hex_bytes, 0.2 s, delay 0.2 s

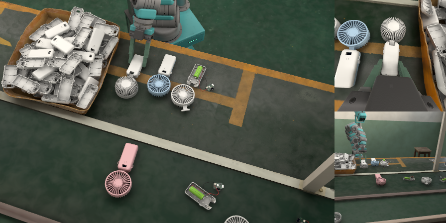R -120 1155 805, -18 82 -55, -95 0 31, 43. Camera 1922, -1 89 46, 100 1 0

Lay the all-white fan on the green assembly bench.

8007FF800800800800250
